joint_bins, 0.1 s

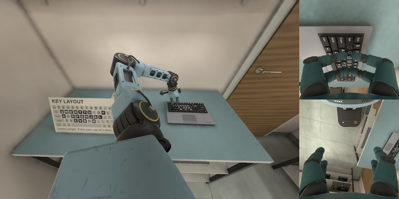R joints 144 19 -89 95 143 -101 -8, 286 -6 1236, 0 0 -100, 0 100 0, 112, tips 19 -66 131, 19 66 131, -19 66 131, -19 -66 131. L joints 49 104 -75 95 -74 51 60, 373 566 849, 26 -8 -96, 27 96 -1, 5, tips 19 11 109, 19 -11 109, -19 -7 107, -19 6 108. Torso joints 669. Base. Head 77 42. Camera 71 84 1375, 16 72 -68, 98 -22 0

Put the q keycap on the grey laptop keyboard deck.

128 128 128 128 128 128 128 255 128 128 128 128 128 128 128 128 128 128 128 128 127 126 127 127 127 126 128 0 128 128 128 128 128 128 128 128 128 128 128 128 128 128 128 128 128 128
